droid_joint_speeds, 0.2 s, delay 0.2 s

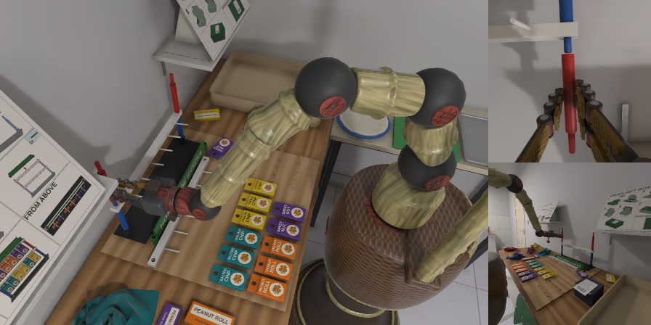R joints -23 21 49 81 29 -55 -14, 808 210 1048, 99 -2 -16, 2 100 0, 19. Torso joints 256. Base. Camera 321 667 1832, 16 -63 -76, -96 -28 2

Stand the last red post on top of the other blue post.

[0.00, 0.04, 0.02, -0.02, -0.01, -0.04, 0.02, 1.00, 0.000, 0.000, 0.000, 0.00]
